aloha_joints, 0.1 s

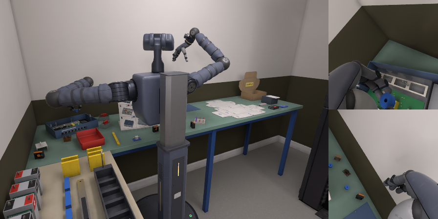R joints 13 109 36 101 123 -93 3, 357 -379 463, 0 0 -100, 91 42 0, 96, tips 15 -12 123, 21 106 124, 4 106 125, -13 107 122, -28 104 102. L joints 75 62 -71 109 48 -108 102, 526 390 135, 1 0 -100, -43 -90 0, 19, tips 15 -28 124, 25 -61 126, 6 -61 125, -10 -42 56, -22 -42 51. Torso joints 689. Base. Camera -876 536 547, 81 -51 -31, -53 -85 1
[1.311, 1.084, -1.247, 1.906, 0.846, -1.879, 1.781, 0.19, 0.015, -0.028, 0.124, 0.025, -0.061, 0.126, 0.006, -0.061, 0.125, -0.010, -0.042, 0.056, -0.022, -0.042, 0.051, 0.219, 1.902, 0.630, 1.763, 2.154, -1.628, 0.053, 1.00, 0.015, -0.012, 0.123, 0.021, 0.106, 0.124, 0.004, 0.106, 0.125, -0.013, 0.107, 0.122, -0.028, 0.104, 0.102, 0.689, 0.000, 0.000, 0.000]

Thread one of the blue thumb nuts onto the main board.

[1.221, 1.087, -1.273, 1.901, 0.787, -1.798, 1.827, 0.04, 0.017, -0.041, 0.120, 0.022, -0.052, 0.123, 0.006, -0.057, 0.123, -0.010, -0.042, 0.056, -0.021, -0.041, 0.052, 0.219, 1.901, 0.630, 1.763, 2.154, -1.629, 0.053, 1.00, 0.015, -0.012, 0.123, 0.021, 0.106, 0.124, 0.004, 0.106, 0.125, -0.013, 0.107, 0.122, -0.028, 0.104, 0.102, 0.689, 0.000, 0.000, 0.000]
